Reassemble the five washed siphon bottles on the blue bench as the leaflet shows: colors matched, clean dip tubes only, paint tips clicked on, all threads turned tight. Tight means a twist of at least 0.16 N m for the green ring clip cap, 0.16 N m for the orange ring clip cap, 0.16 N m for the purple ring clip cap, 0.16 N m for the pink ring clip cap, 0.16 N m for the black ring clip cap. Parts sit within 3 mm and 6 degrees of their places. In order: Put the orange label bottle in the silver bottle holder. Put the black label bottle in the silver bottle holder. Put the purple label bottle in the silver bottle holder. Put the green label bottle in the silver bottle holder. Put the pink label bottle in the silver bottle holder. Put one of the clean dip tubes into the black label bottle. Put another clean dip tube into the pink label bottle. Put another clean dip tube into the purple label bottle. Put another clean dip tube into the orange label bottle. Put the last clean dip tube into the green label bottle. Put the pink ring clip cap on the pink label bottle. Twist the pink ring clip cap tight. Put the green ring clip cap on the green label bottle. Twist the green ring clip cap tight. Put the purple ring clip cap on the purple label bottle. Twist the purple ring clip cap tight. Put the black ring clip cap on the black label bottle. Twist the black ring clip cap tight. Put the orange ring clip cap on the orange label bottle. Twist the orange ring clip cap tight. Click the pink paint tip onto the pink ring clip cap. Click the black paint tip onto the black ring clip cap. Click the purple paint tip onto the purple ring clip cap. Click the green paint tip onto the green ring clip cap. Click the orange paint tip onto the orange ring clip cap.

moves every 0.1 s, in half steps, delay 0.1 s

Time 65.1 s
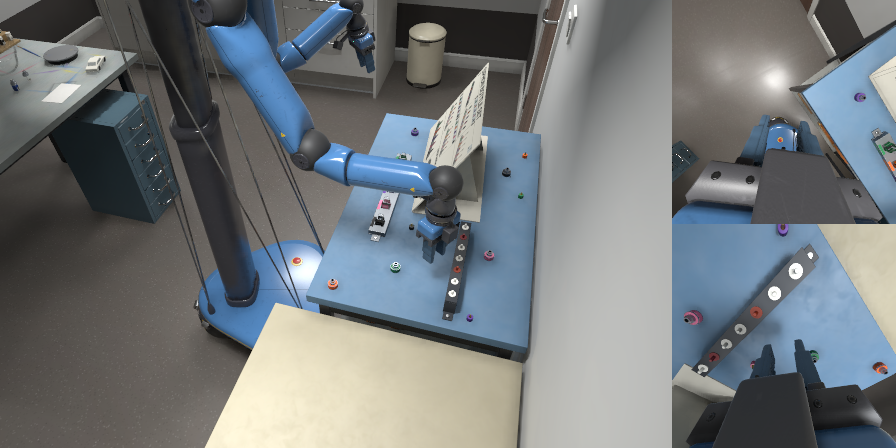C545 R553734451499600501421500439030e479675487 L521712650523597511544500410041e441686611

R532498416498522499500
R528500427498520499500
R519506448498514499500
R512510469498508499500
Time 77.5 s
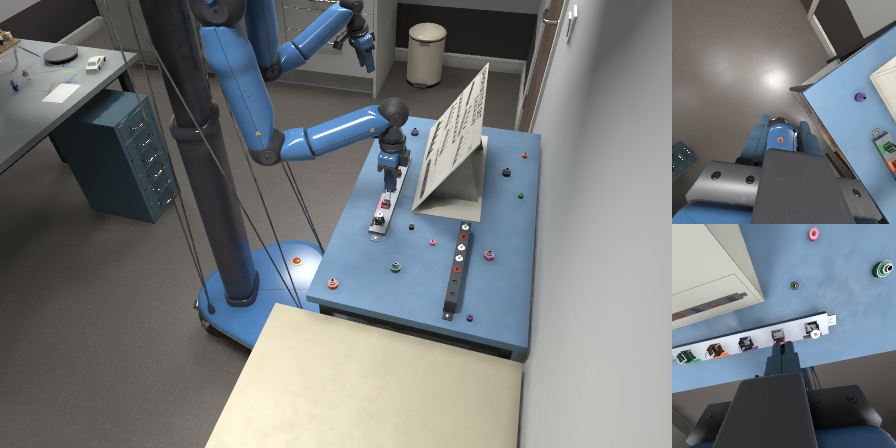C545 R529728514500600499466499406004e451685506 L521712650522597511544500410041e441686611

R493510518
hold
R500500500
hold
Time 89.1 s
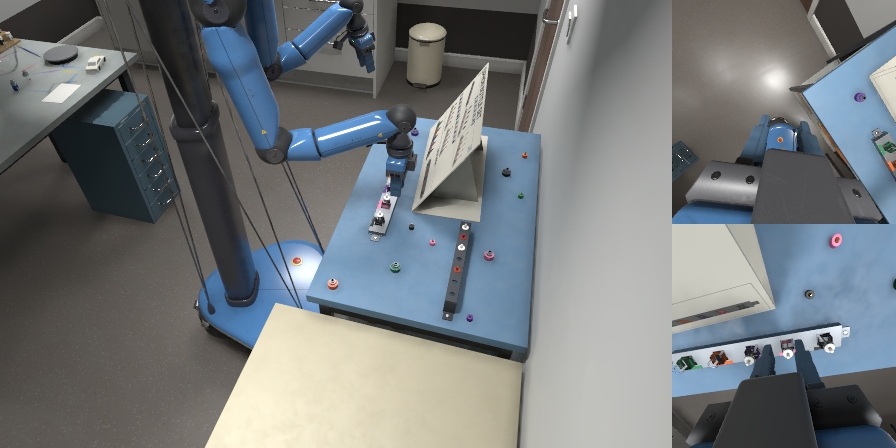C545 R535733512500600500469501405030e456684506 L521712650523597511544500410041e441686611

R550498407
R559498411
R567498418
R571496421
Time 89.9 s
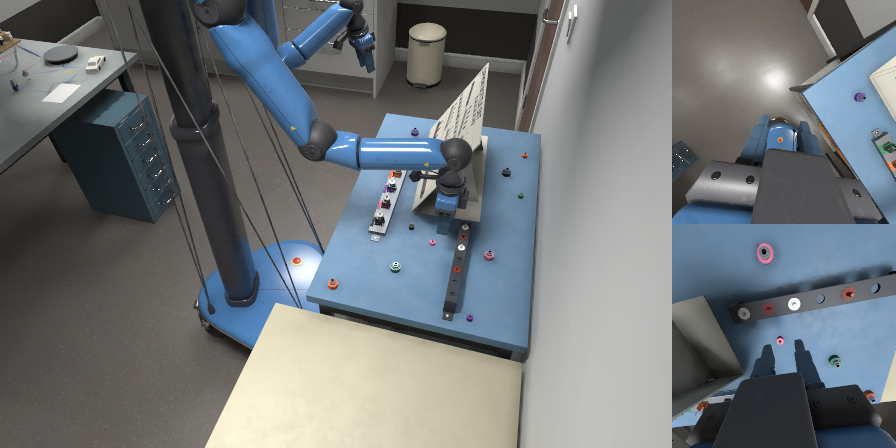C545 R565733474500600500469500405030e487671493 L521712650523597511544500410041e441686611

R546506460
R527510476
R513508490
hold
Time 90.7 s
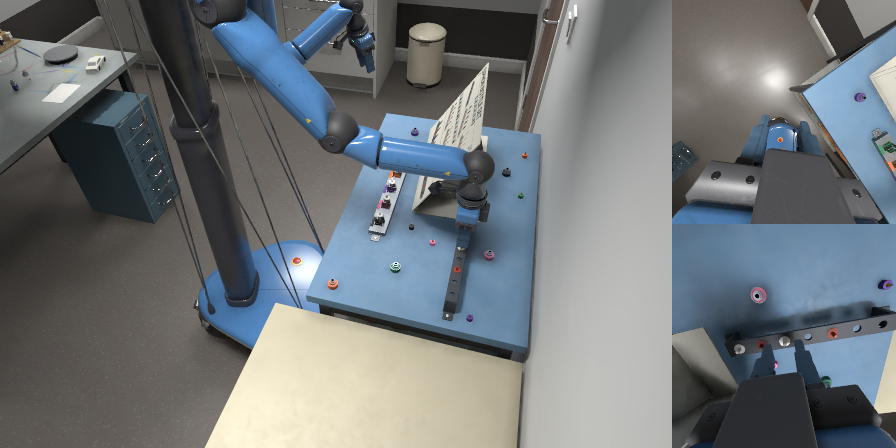C545 R572735467500600500469500405030e496665489 L521712650522597511544500410041e441686611

R498524499
R498526499
R498520499
R500510500500500500500
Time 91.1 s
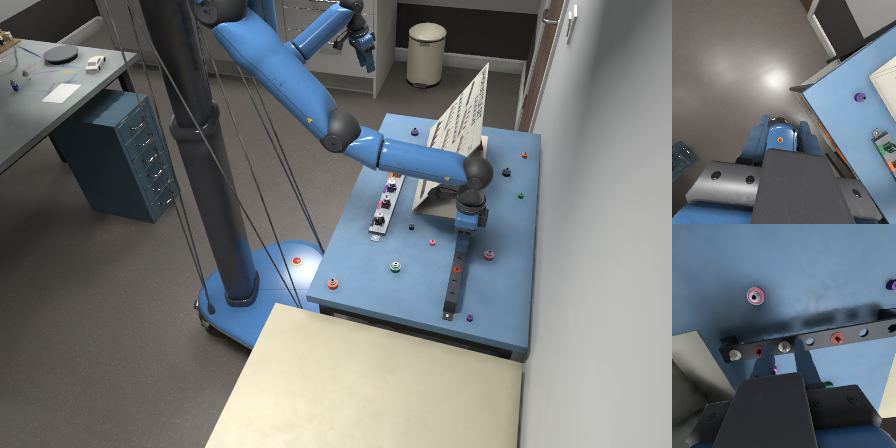C545 R572740467500600500469500405030e496664488 L521712650522597511544500410041e441686611

hold
hold
R500500500500500500470
hold
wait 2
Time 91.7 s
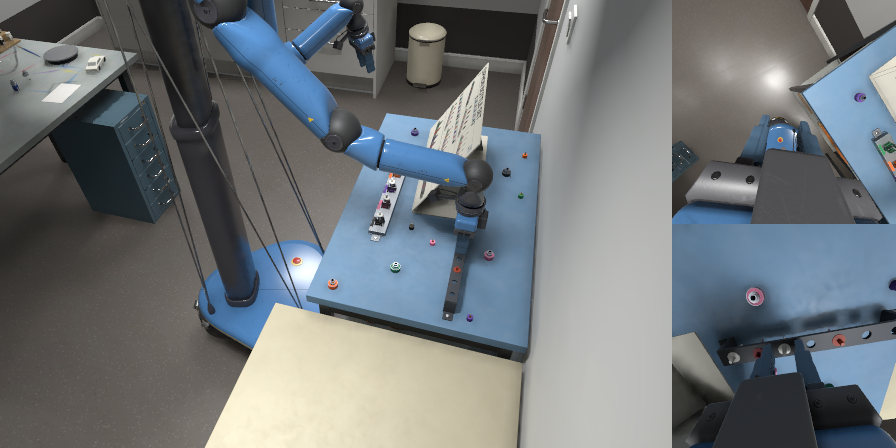C545 R572741467500600500469500405030e497663488 L521712650522597511544500410041e441686611

hold
hold
hold
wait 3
R500476500
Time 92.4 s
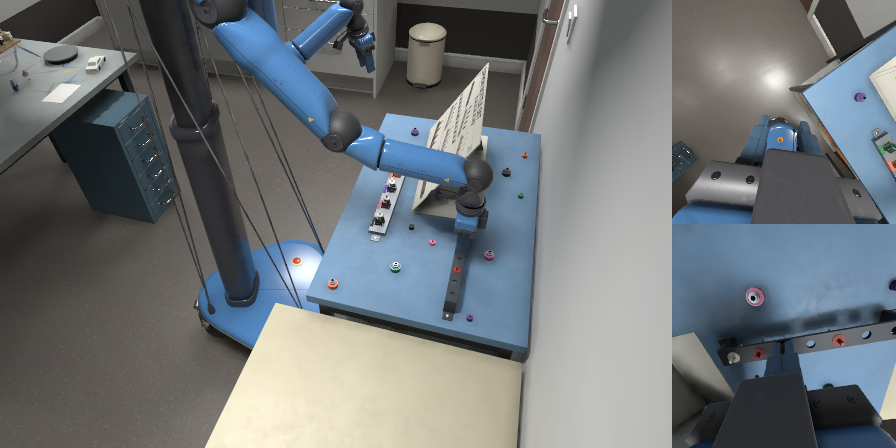C545 R572741467500600500469500405004e497663488 L521712650522597511544500410041e441686611

R500452500
R497444503
R490448510
R474462533
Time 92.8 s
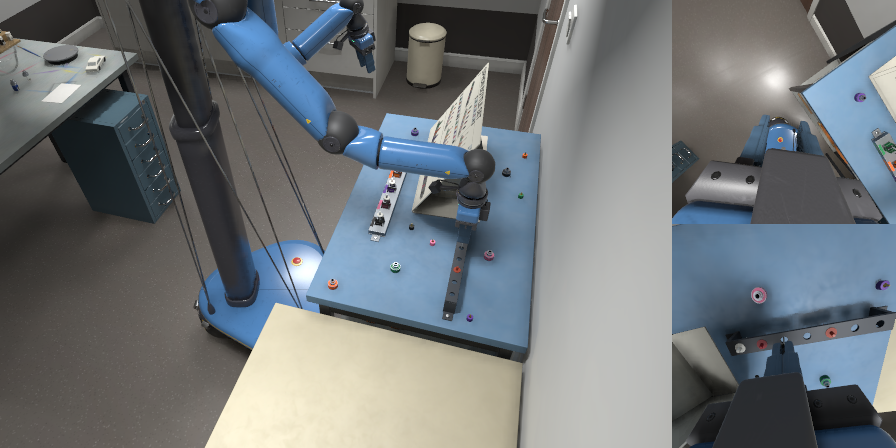C545 R572732467500600500469500405004e495665489 L521712650522597511544500410041e441686611

R453478558
R440492575
R433498582
R432502584
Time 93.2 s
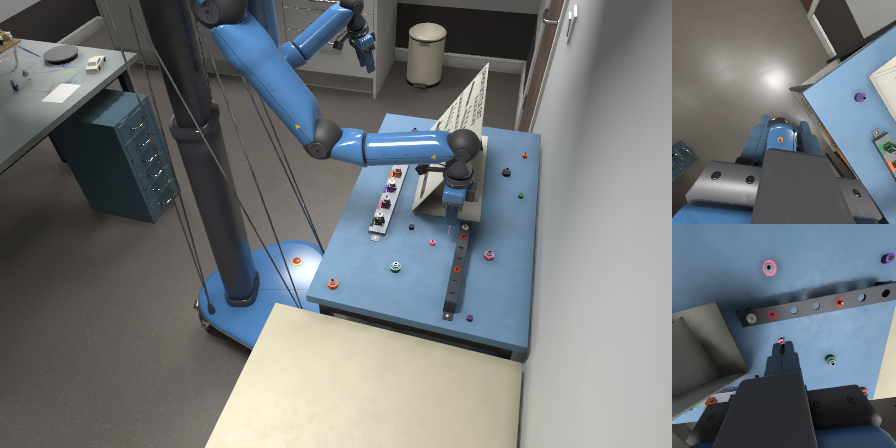C545 R563727478501600500469500405004e484673495 L521712650522597511544500410041e441686611

R434502585
R438502589
R444502591
R453502596
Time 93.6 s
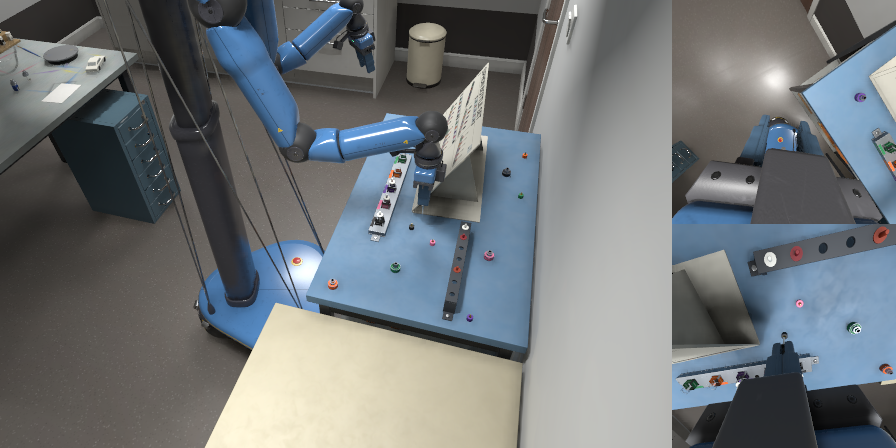C545 R548727497501600499469500405004e469681503 L521712650522597511544500410041e441686611

R461502599
R471502603
R481502606
R491502606
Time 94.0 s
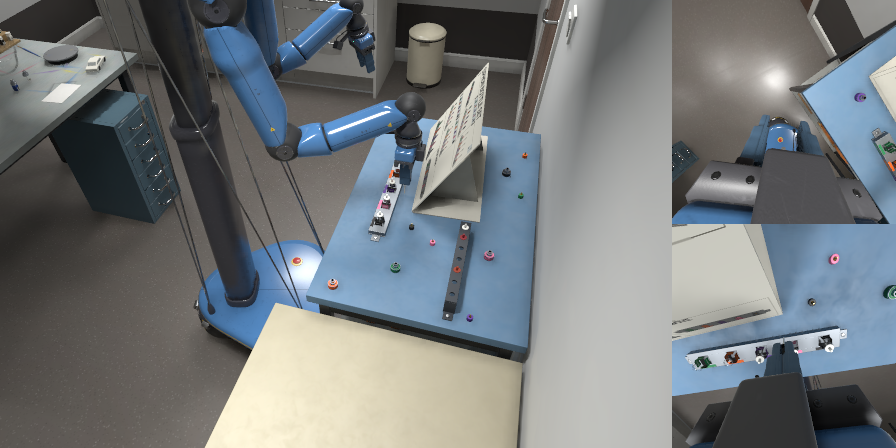C545 R539727522500600499469499405004e462683509 L521712650522597511544500410041e441686611

R500502605
R500504598
R502506587
R502510561
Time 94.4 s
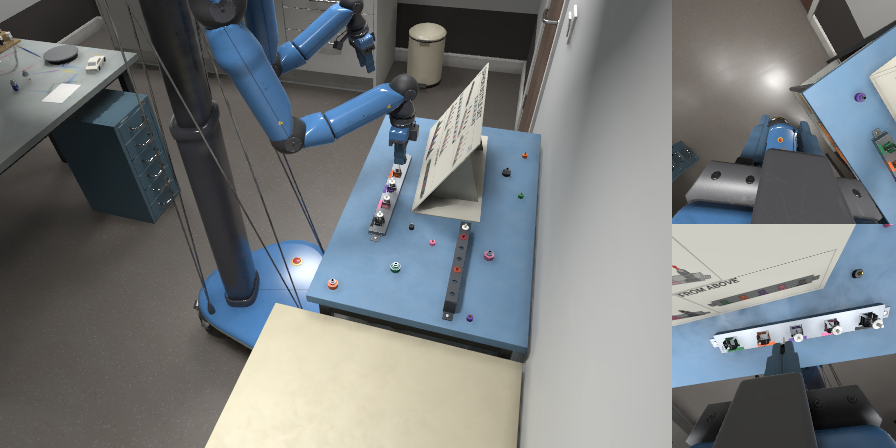C545 R538727542500600499469499405004e464682514 L521712650522597511544500410041e441686611

R501512537
R500508516
R501502506
R500500500
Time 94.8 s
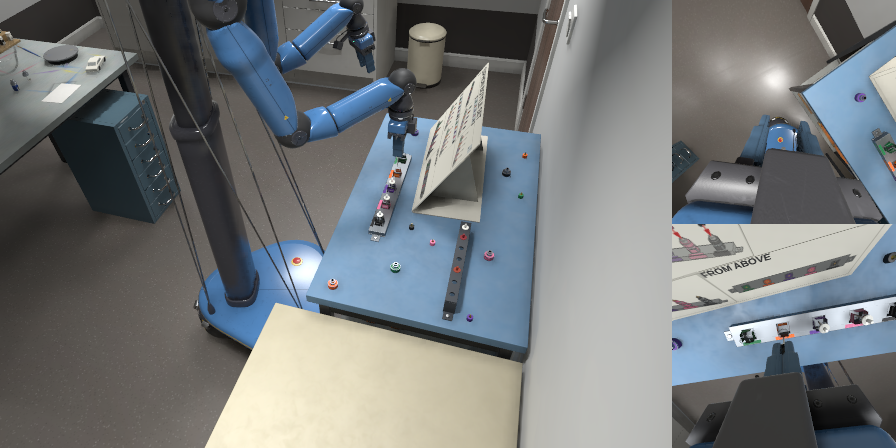C545 R538730551500600500469500405004e467681518 L521712650522597511544500410041e441686611

hold
R500502500
R500514500
R501528498
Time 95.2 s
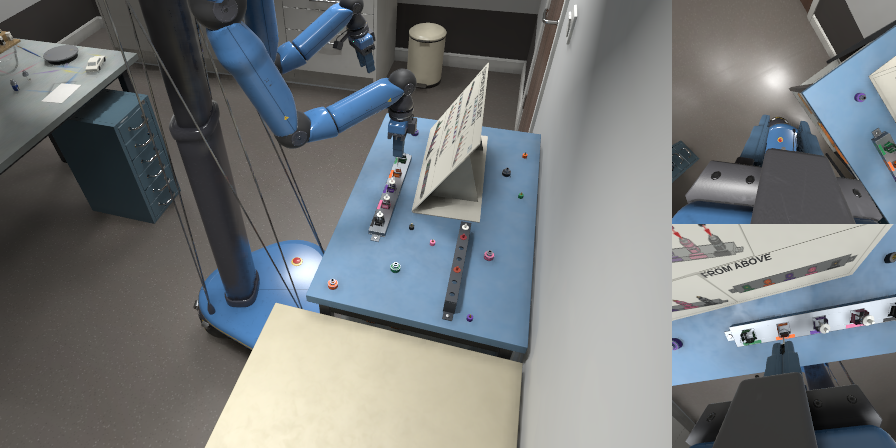C545 R538730551500600500469500405004e467681517 L521712650522597511544500410041e441686611

R501536498
R501536498
R500530500
R500524500
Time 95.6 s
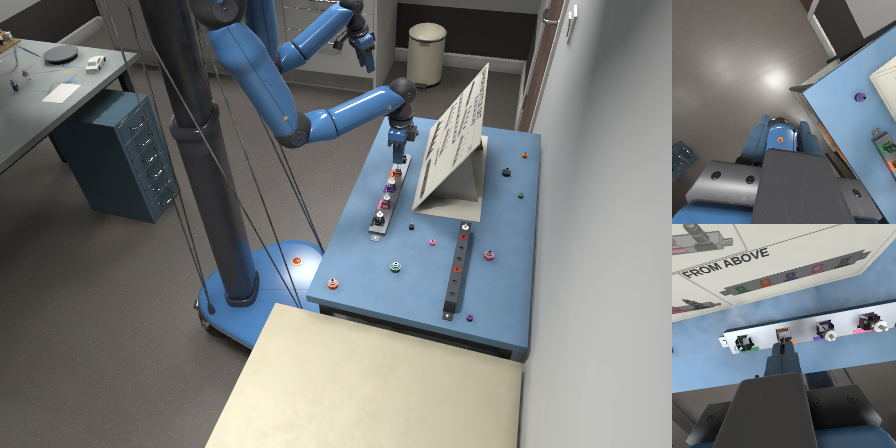C545 R539737551500600500469500405004e466681517 L521712650522597511544500410041e441686611

R500514500
hold
hold
R498500499500500500513
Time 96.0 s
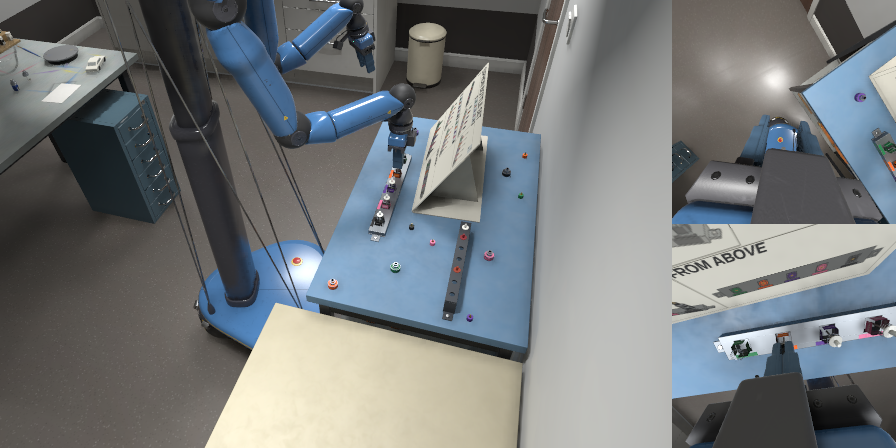C545 R539741551500600500469500405004e466681517 L521712650522597511544500410041e441686611

hold
hold
hold
hold
hold
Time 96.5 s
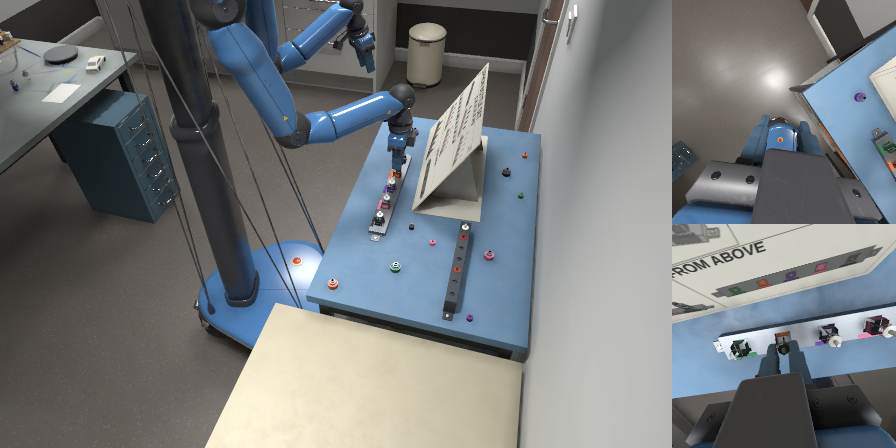C545 R539741551500600500469500405017e466681517 L521712650522597511544500410041e441686611

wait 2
R500480500500500500513
R501464493
R505466465
R509478435
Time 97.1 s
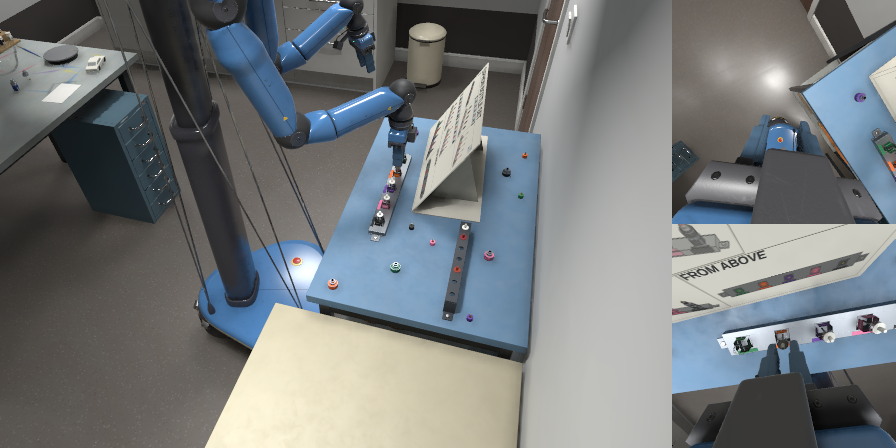C545 R539736549500600500469500405018e466681517 L521712650522597511544500410041e441686611

R512490412498498499500
R514498400
R516500397
R515500396498500499500
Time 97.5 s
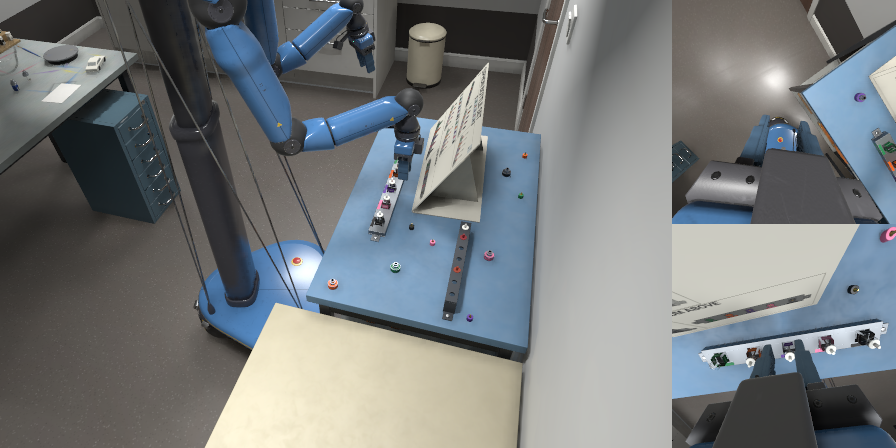C545 R542734530501600500470500405030e464682511 L521712650522597511544500410041e441686611

R516500397
R518500399500498497500
R523500398
R528500399498500499500
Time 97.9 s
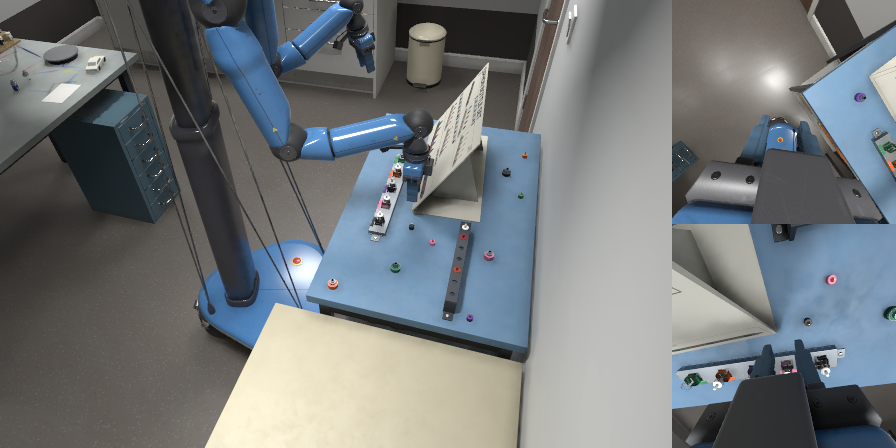C545 R546734507502600500471501404030e465682506 L521712650523597511544500410041e441686611

R540498403
R554496415
R572496440
R588496468499502502500
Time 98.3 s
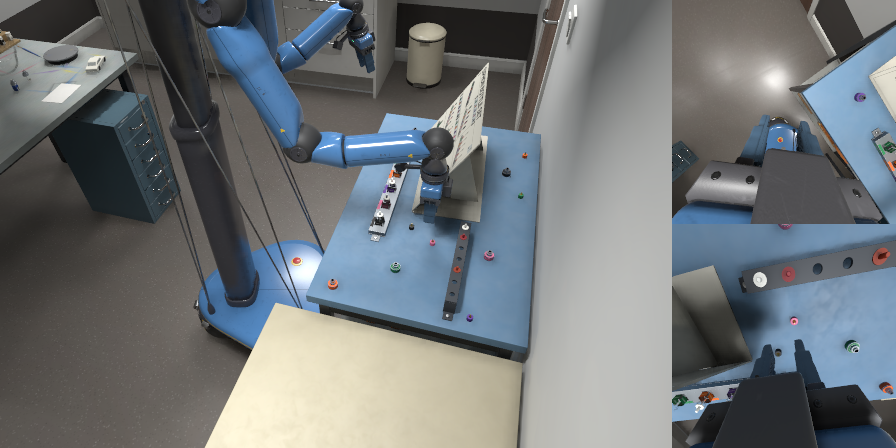C545 R558734486502600500471501404030e478677498 L521712650523597511544500410041e441686611

R590496491
R581500504500502503500
R558506508
R536508506
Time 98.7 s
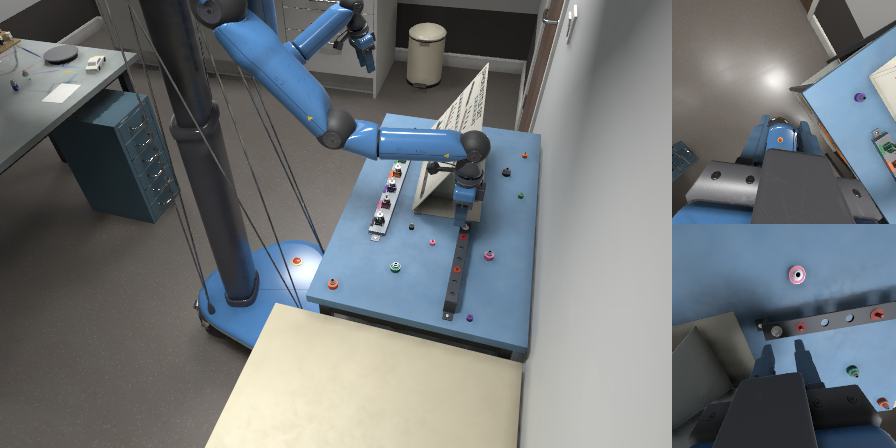C545 R576734485500600500469500405030e497665496 L521712650522597511544500410041e441686611

R515506504
hold
R499500502
hold
